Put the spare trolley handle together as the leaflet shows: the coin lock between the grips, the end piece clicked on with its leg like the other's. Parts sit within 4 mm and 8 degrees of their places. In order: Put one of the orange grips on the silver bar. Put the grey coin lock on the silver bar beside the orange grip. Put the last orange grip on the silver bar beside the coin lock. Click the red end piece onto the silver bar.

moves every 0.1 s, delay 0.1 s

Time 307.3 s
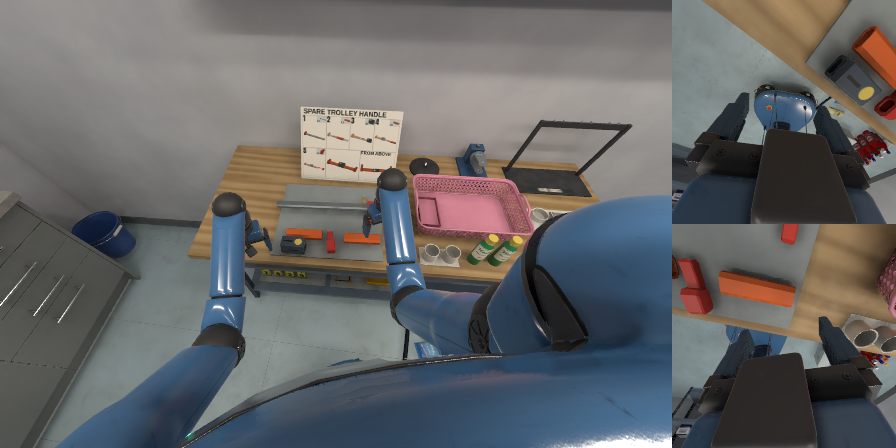C556 R536684371500600500594500534094e543649295 L432684350500600500594500534094e440643272 E481555

hold
R496500499
R489500498
R476499496
R463499493
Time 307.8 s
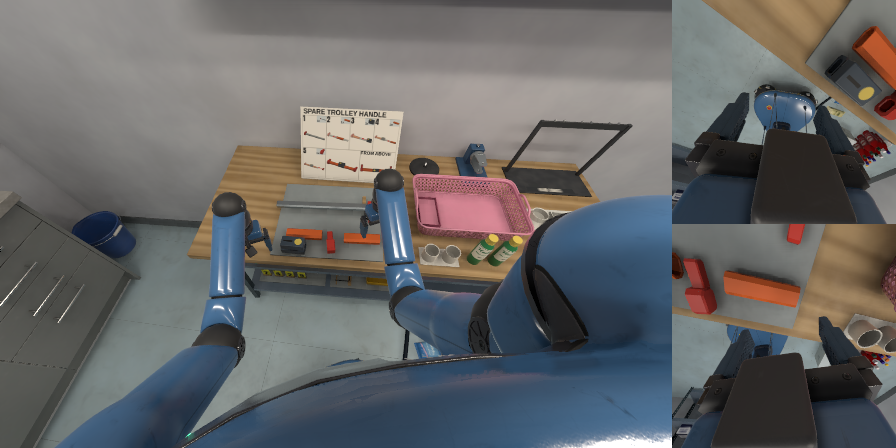C556 R530684370500600500594500534094e541649295 L432684350500600500594500534094e439643272 E481555

R453500491
R447500490
R445499490
R445499490
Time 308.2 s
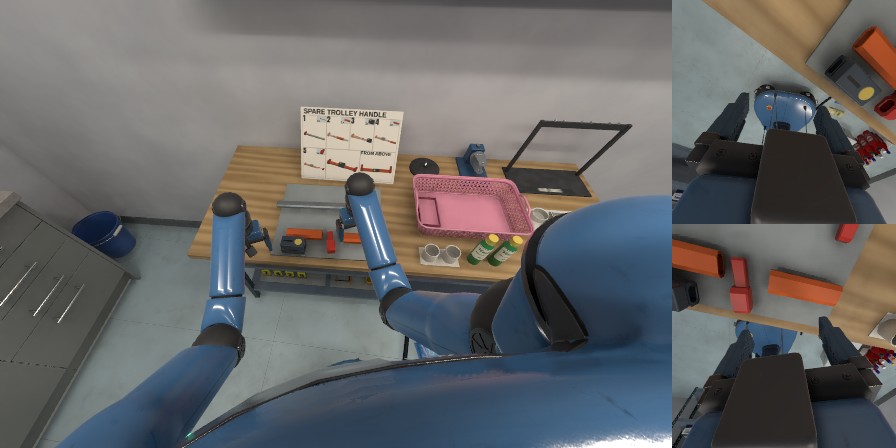C556 R508684366501600500594499534094e534649294 L432684350500600500594500534094e440643272 E481555

R448500491
R454500492
R465499493
R477500495
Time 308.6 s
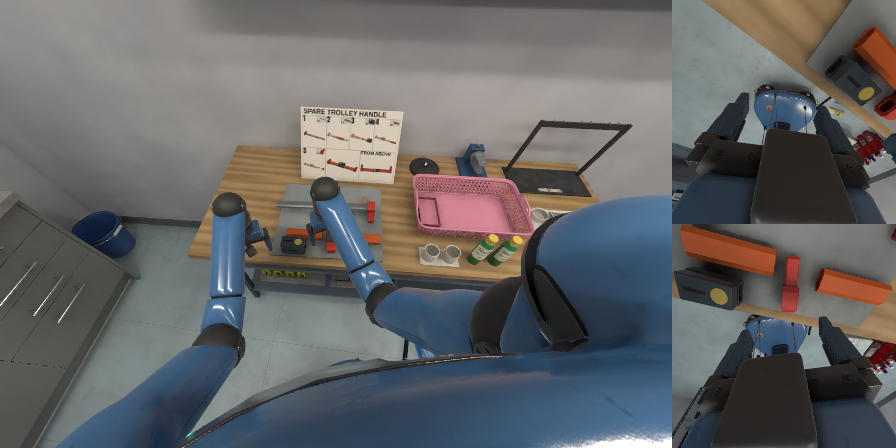C556 R488684362501600500594499534094e527647296 L432684350500600500594500534094e440643272 E481555

R488500498
hold
hold
hold
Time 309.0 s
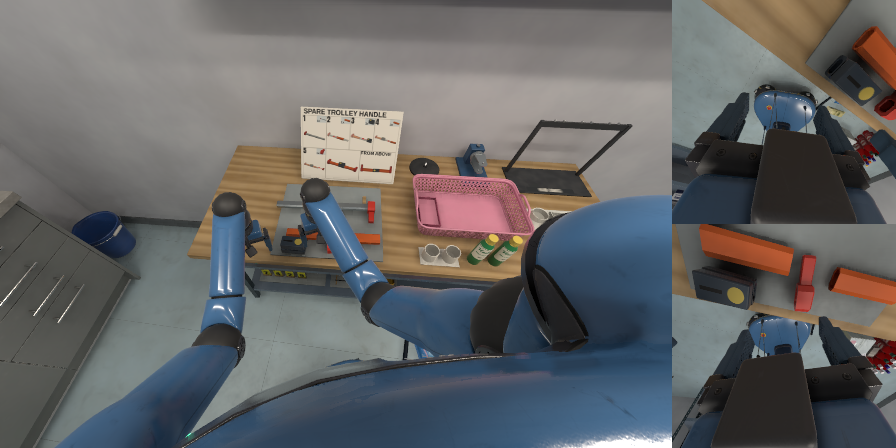C556 R485684362500600500594500534094e525646296 L432684350500600500594500534094e440643272 E481555

hold
hold
B502500498
B506499494
B511499490
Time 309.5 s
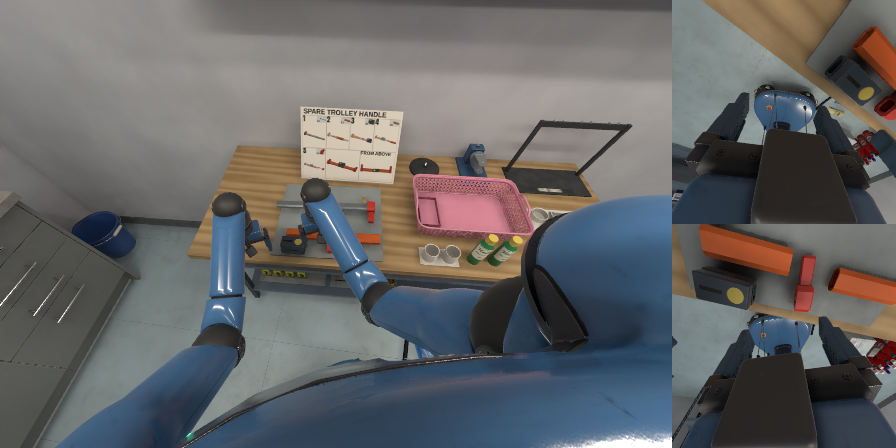C556 R485684362500600500594500534094e526646297 L432684350500600500594500534094e440643273 E481555

B514499487
B518498484
B521498480
B524498477
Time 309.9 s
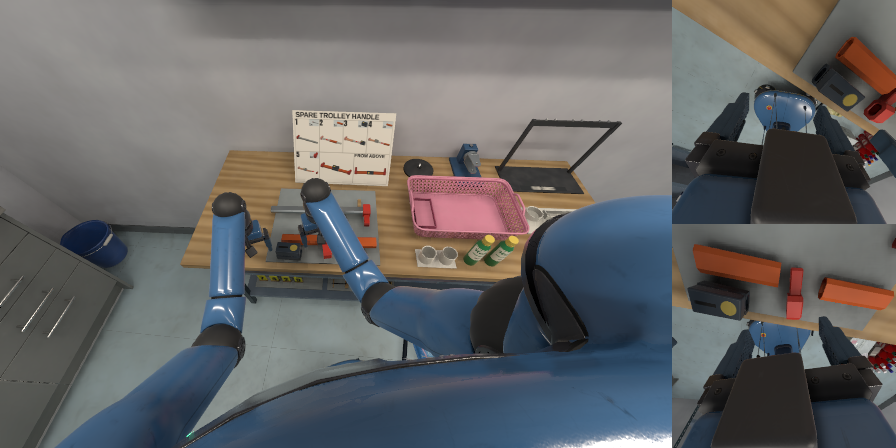C556 R485684362500600500594500534094e526646297 L432684350500600500594500534094e440643274 E481555

B527497475
B530496473
B531496471
B532496469
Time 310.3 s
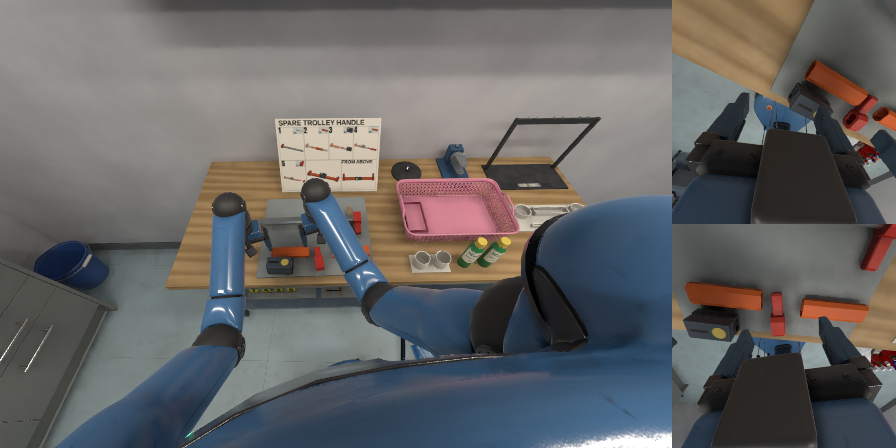C556 R485684362500600500594500534094e525646297 L432684350500600500594500534094e440643273 E481555

B533496468
B534496468
R500499499 B534496468
B533497469
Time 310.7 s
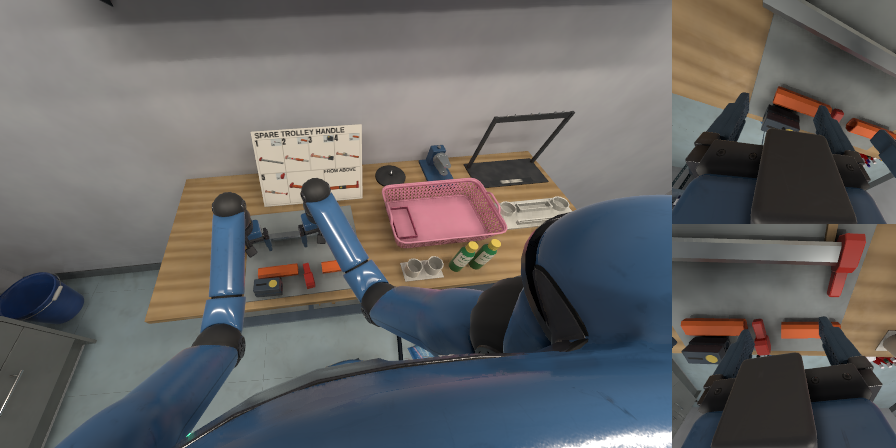C556 R485684362500600500594500534094e525646296 L432684350500600500594500534094e440643272 E481555

B532497470
B531497471
B529496473
B526497475
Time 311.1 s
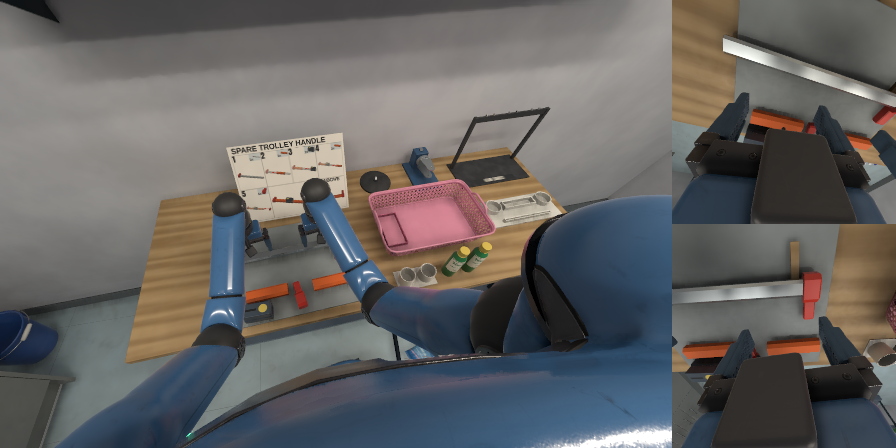C556 R485684362500600500594500534094e526646297 L432684349500600500594500534094e440643274 E481555

B523497478
B521498480
B518498484
B514499487
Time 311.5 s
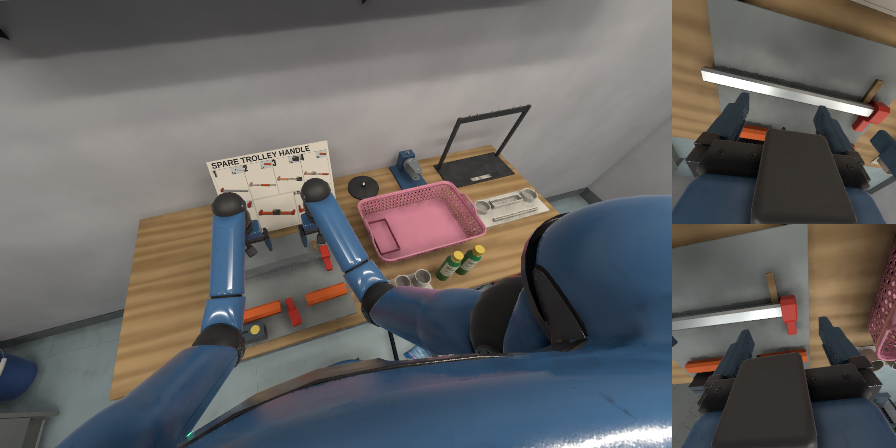C556 R485684362500600500594500534094e525646296 L432684349500600500594500534094e440643273 E481555

B509499491
B505500495
hold
hold
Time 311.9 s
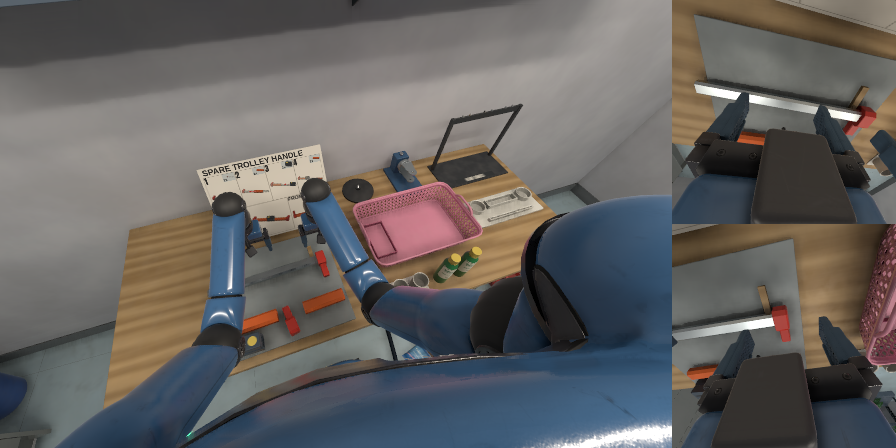C556 R485684362500600500594500534094e525646295 L432684349500600500594500534094e440643271 E481555

hold
hold
hold
hold
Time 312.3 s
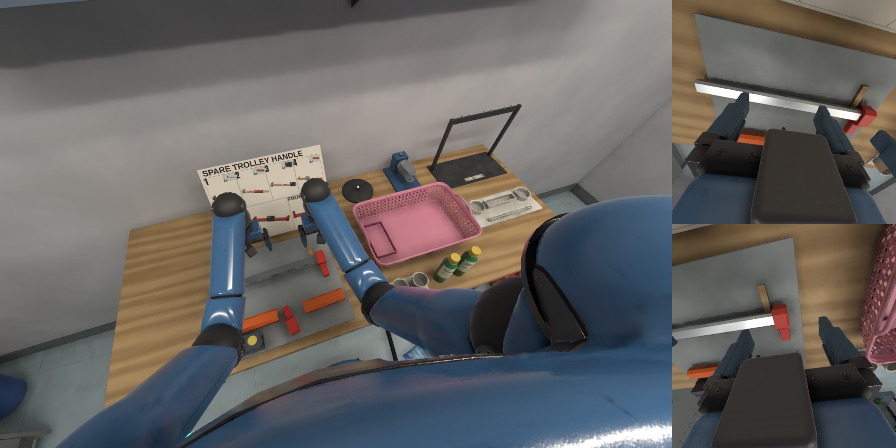C556 R485684362500600500594500534094e525646296 L432684350500600500594500534094e440643272 E481555

E512502
E536507
E562512
E575515
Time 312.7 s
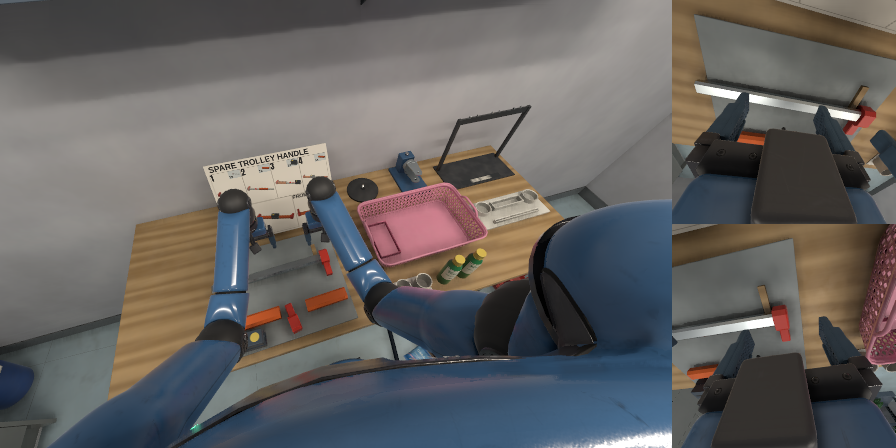C556 R492684362500600500596500529094e528646295 L438684353500600500596500529094e442643275 E483556

E565513
hold
hold
hold
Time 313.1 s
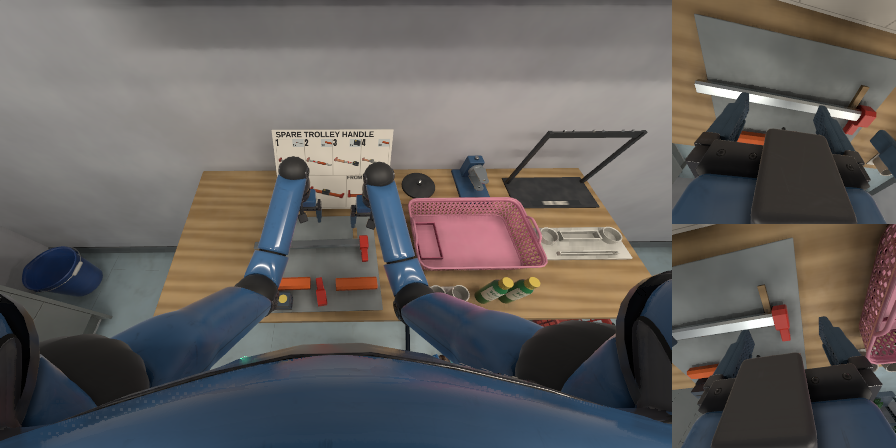C560 R529683360500600500600500500094e545645284 L475683366500600500600500500094e456642290 E500559

hold
hold
hold
hold
R499500492500500500460 L497500493500506500460
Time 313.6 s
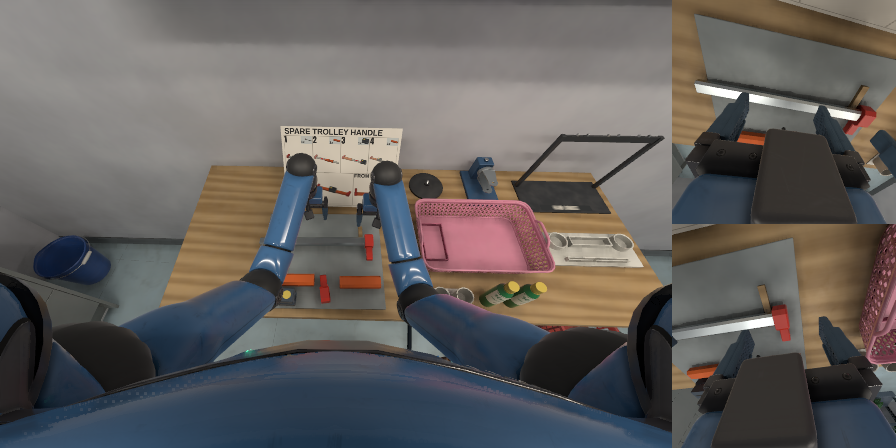C560 R530683360500600500600500499094e545645284 L476683366500600500600500499094e457642291 E501559

R497501482500500499460 L493501485500514500460
R495505470500500498460 L488503473500525500460
R495510462500501497460 L484504462500536500500
R496515471500501498467 L480505455500542500460
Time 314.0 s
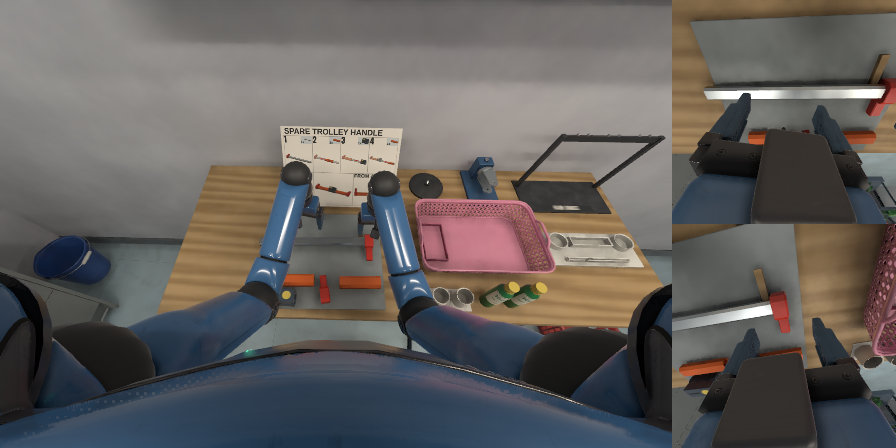C560 R529686348503600500600497499063e546649273 L471684355500600500593500463076e453647280 E501559

R498517485 L479506454500544500472
R499513494 L479509454500544500500
R500507499 L480513455500544501500
R500503500 L481514456499543501500
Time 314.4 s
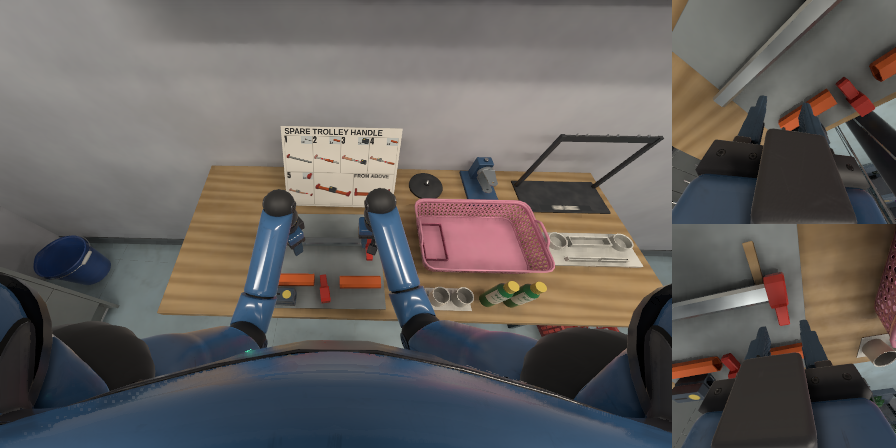C560 R528691344503600500600497498044e547651269 L462688335500600501550501413048e448653259 E501559

L482513459499540501500
L486510469500530500500
L491507479500520500500
L495503489500511500500
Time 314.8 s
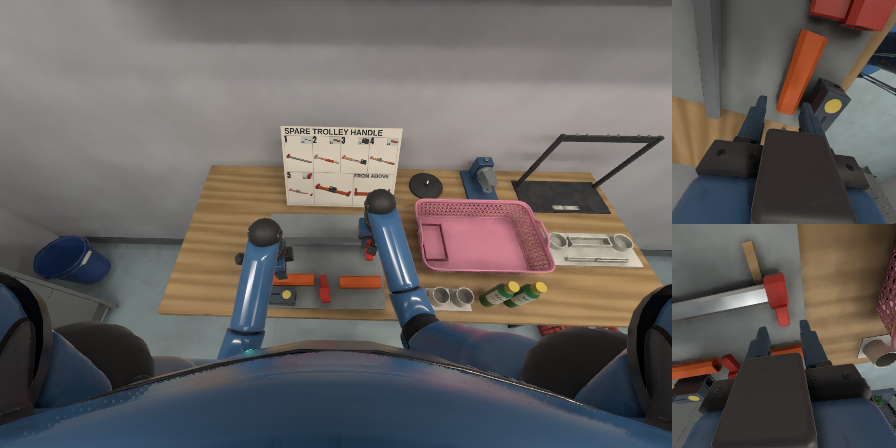C560 R528691344503600500600497498044e547651269 L456693321500600501505501400048e445654245 E501559

L498502495499505501500
L499501499499502501500
hold
hold
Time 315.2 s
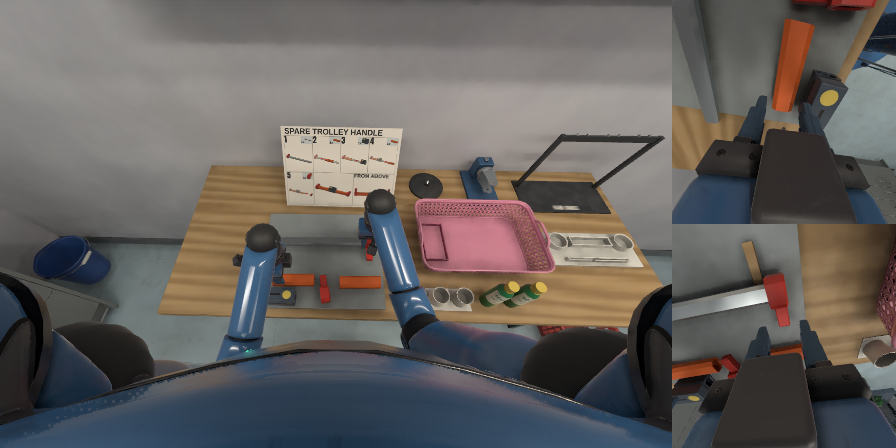C560 R528691344503600500600497498044e547651269 L456693320500600500500500400048e444654243 E501559

hold
hold
hold
R500508501 L499507500
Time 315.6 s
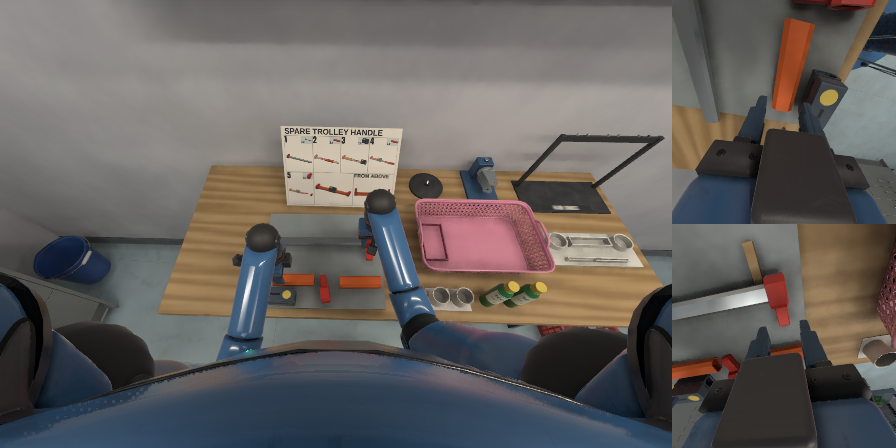C560 R528691344503600500600497498044e547651269 L456693320500600500500500400048e445654243 E501559

R499517501 L497515500500500499500
R499529500 L496526500
R499536499 L496533500
R500532499500499500500 L498529499
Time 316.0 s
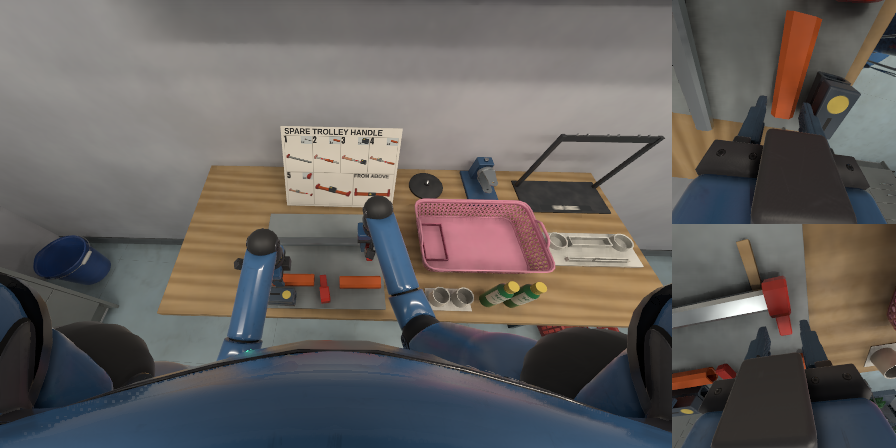C560 R528703344503600500600497498044e547651268 L454704320500600500500500400048e444654241 E501559

R501522500 L499519500
R501512500 L500511500
R500505500 L500505500
R500502500
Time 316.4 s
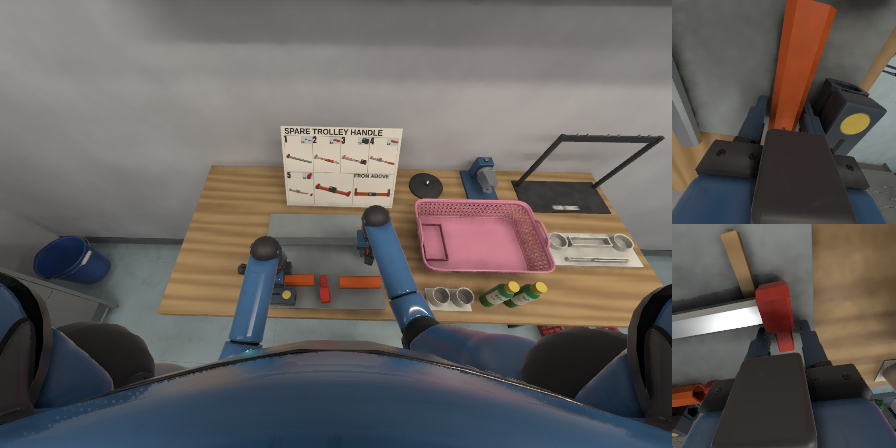C560 R528710344503600500600497499044e547651267 L454710320500600500500500400048e444654240 E501559

L500500500
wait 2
R500499500500500500460 L500499500500500500460
R500499500500500500460 L500499500500500500460
R500500500500500500460 L500500500500500500460
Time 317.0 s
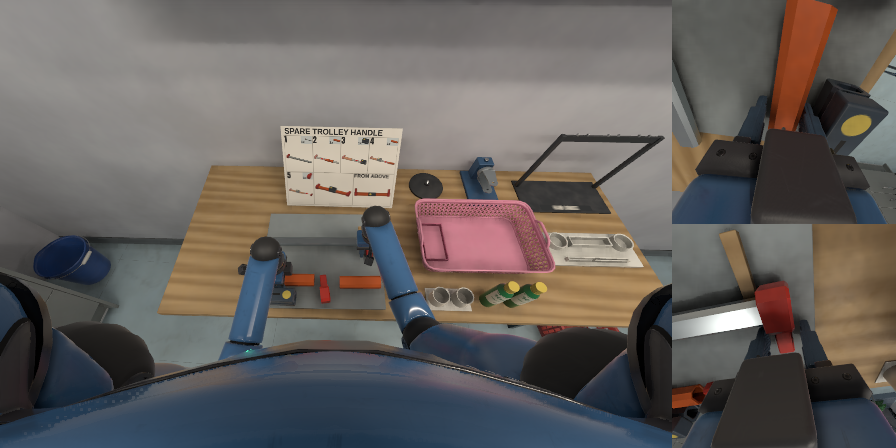C560 R528710344503600500600497499044e547651267 L454710320500600500500500400048e444654240 E501559

hold
R500500500500500500461 L500500500501500500490
L500500500500500500490
R500498500 L500499500500500500490
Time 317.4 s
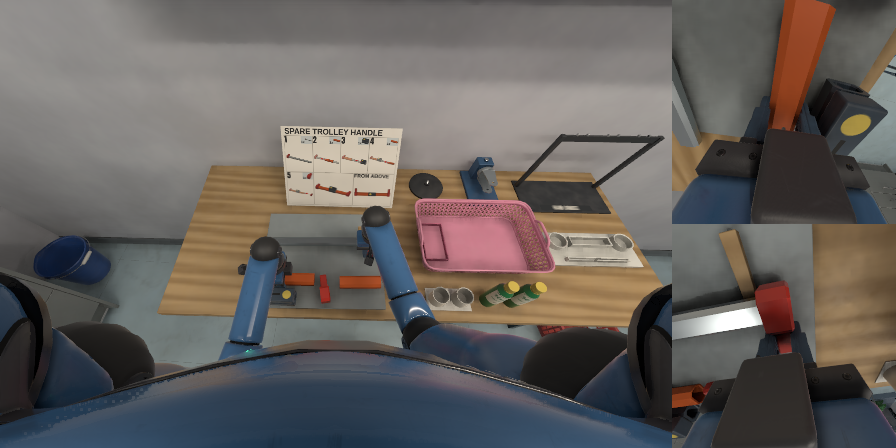C560 R528710344503600500600497499022e547651267 L454710320500600500500500400039e444654240 E501559

R500494500 L500494500
R499487500500500501500 L500485500
R498475500500500504500 L500472499
R499464501502500506500 L499460501501500500500
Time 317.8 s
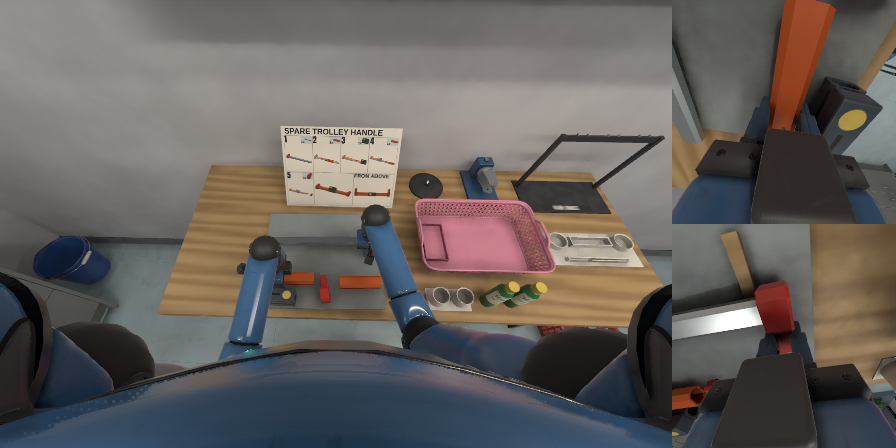C560 R528706344504600499600496499022e547651267 L454705320500600500500500400039e444654240 E501559

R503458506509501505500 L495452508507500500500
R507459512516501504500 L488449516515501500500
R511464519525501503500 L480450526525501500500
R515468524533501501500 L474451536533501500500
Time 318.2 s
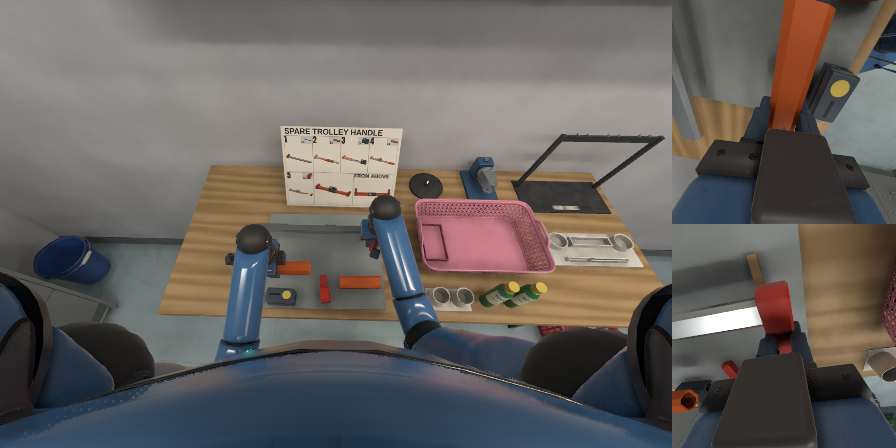C560 R529691347498599512600502499022e548652264 L451687323501599512500512401039e445654240 E501559

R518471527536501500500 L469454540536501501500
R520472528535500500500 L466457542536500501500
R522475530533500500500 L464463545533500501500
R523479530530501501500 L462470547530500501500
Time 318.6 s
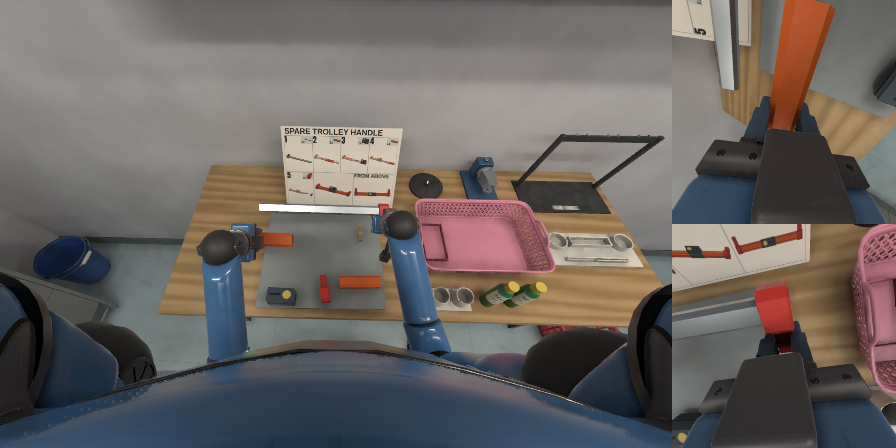C560 R538677360498578563600503499022e553654247 L437665343501577563498563423039e448653235 E501559

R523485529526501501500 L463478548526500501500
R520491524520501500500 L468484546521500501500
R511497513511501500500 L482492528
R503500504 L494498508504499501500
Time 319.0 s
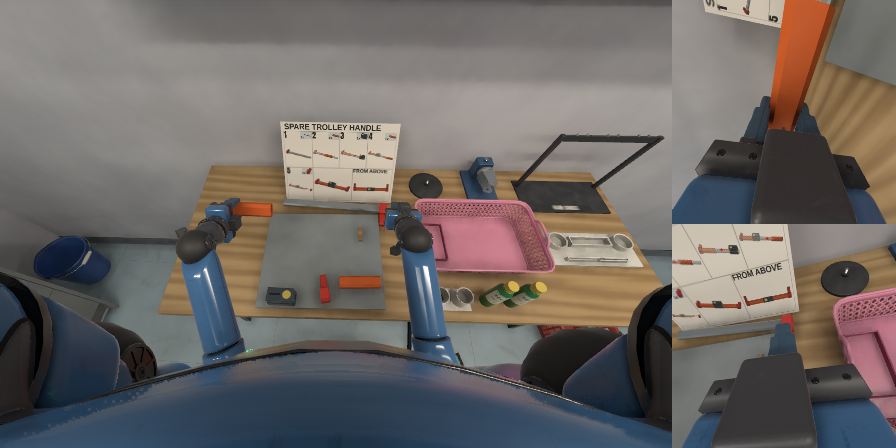C560 R547670371498552585600504499000e553654242 L422656362501552585497585448039e447654241 E501559

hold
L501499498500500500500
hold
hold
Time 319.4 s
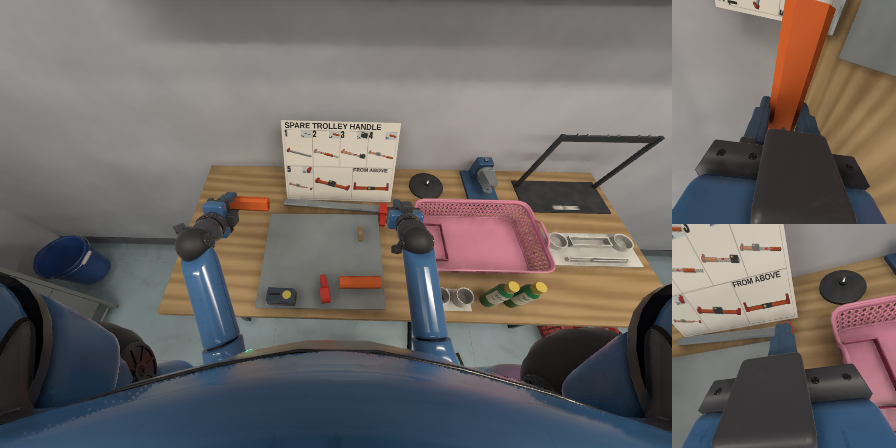C560 R547670372499551586600504499000e553654243 L422656363500551586497586449039e447654242 E501559

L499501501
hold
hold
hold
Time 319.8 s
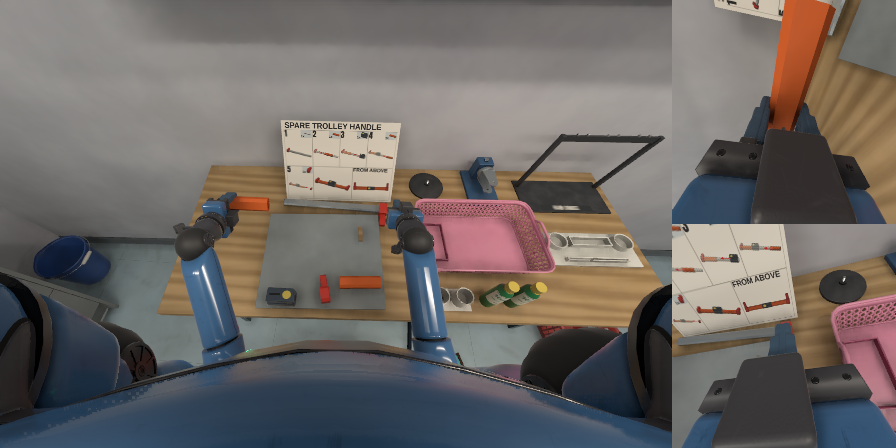C560 R547671372499551586600504499000e553654242 L422656362500551586497586449039e447654241 E501559

R499504501495500500536
R498511504488501500500
R497520509478502500500
R496527511469502501500
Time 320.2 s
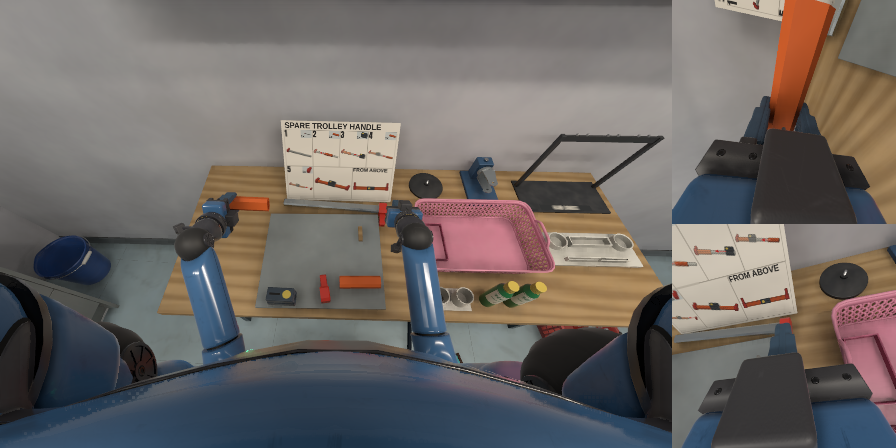C560 R546673373499558581600504498000e553654247 L422656363500551586497586449039e447654242 E501559

R494531512463502501500
R494532511460503500500
R495527509463503499500
R496521507468502499500
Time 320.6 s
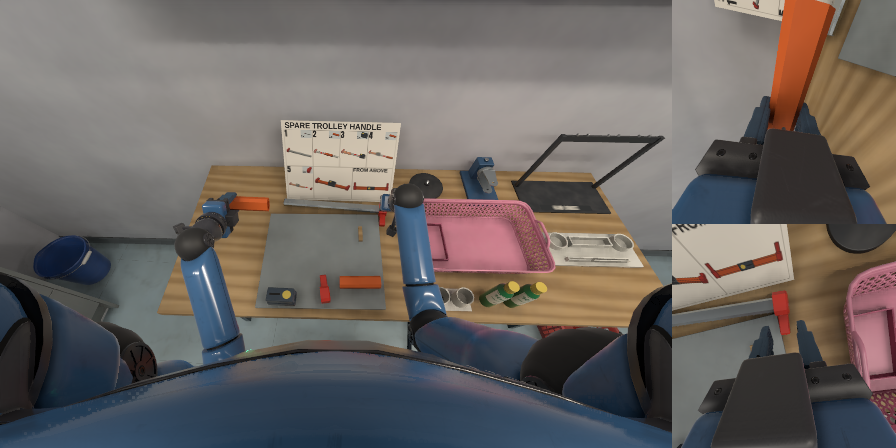C560 R544688378502594534600501492036e550646283 L422656362500551586497586449039e447654241 E501559

R497515504476502500500
R498510502484502500500
R499506500490501499500
R499502500495500500500
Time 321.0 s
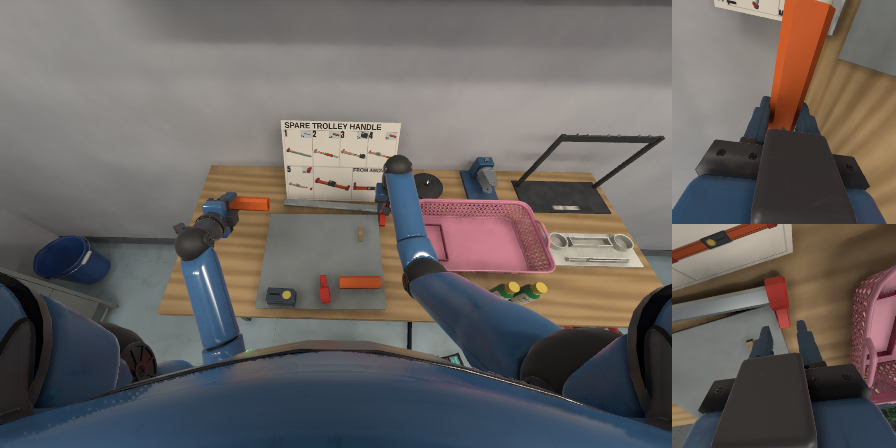C560 R543694380503600502599497489036e548636300 L422656362500551586497586449039e447654241 E501559

hold
R500500500500500500500
hold
hold
R500506500500500500495
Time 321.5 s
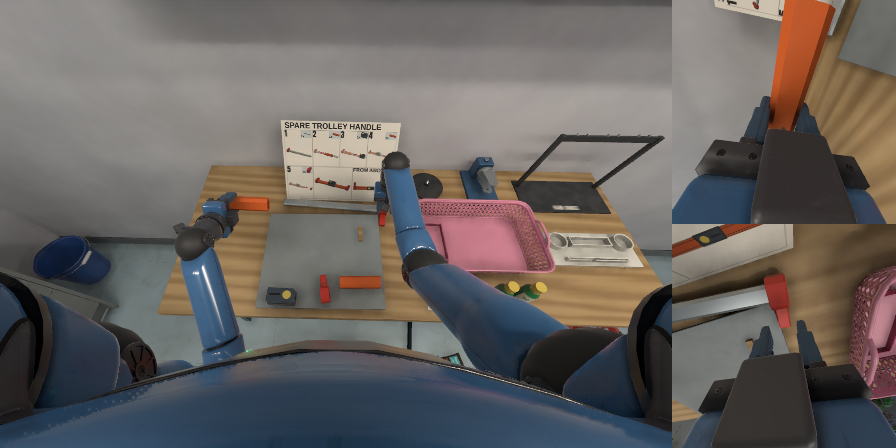C560 R543695380503600500599497489036e548635301 L422656362500551586497586449039e447654241 E501559

R501515500
R501526500
R501532500
R500527500
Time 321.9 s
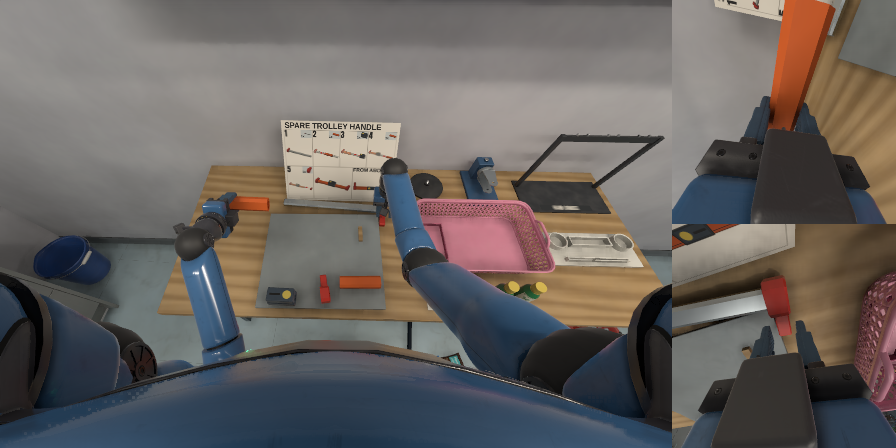C560 R543705380503600499599497489031e548634302 L422656362500551586497586449039e447654241 E501559

R500517500
R503508500
R507502499
R509499499
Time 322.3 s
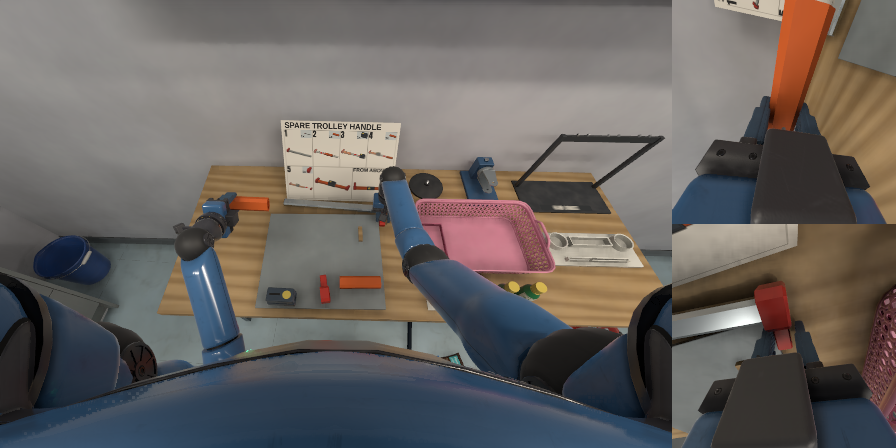C560 R544710380503600499599497489031e549634303 L422656362500551586497586449039e447654241 E501559

R510499499
R508500499
R505501499
R502504499
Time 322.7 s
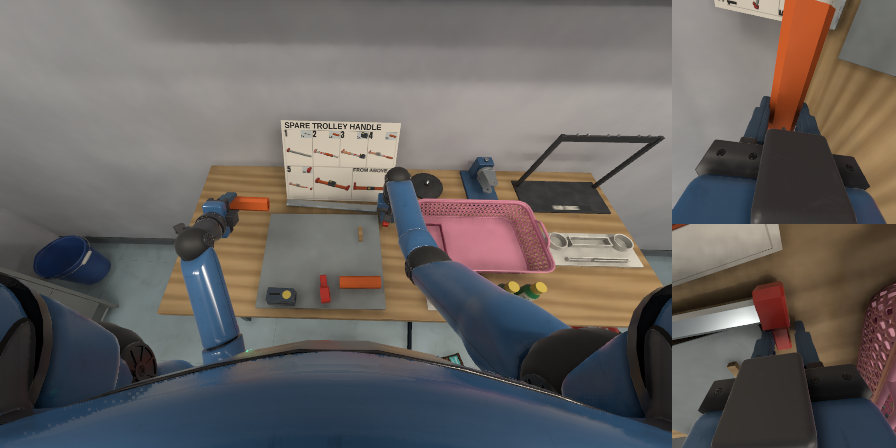C560 R547710380503600499599497489031e550634302 L422656362500551586497586449039e447654241 E501559

R501507499
R500506499
hold
hold
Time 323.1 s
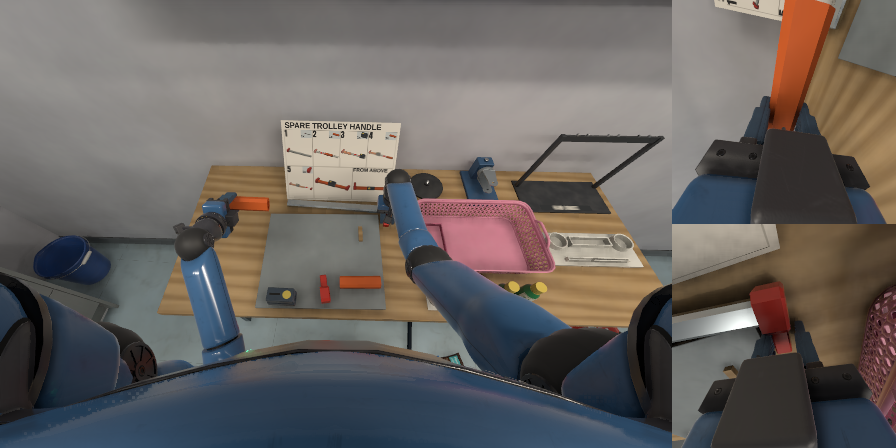C560 R548712380503600499599497489031e550634303 L422656362500551586497586449039e447654241 E501559

R500500500
hold
hold
R500500500500500500469
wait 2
R500499500
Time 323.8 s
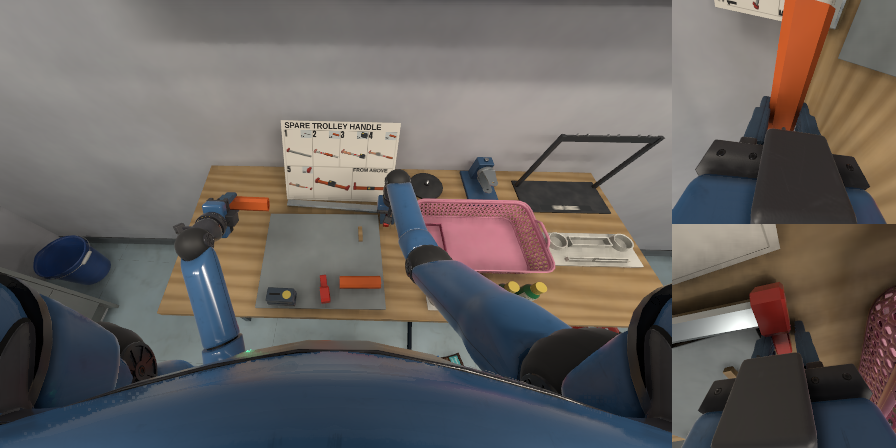C560 R548712380503600499599497489023e550634303 L422656362500551586497586449039e447654241 E501559

hold
hold
R500498500
R500492500501500501500
R500484500501500502500
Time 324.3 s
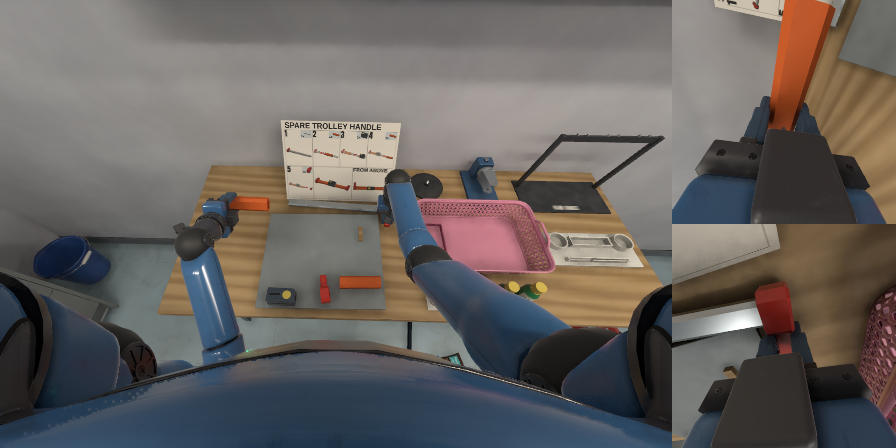C560 R548711380503600499599496489022e550634302 L422656362500551586497586449039e447654241 E501559

R498470500501500504500 L500498499
R498457500503500505500
R499456500511500505500 L499498499
R500462499519499503500 L499498499501500500500
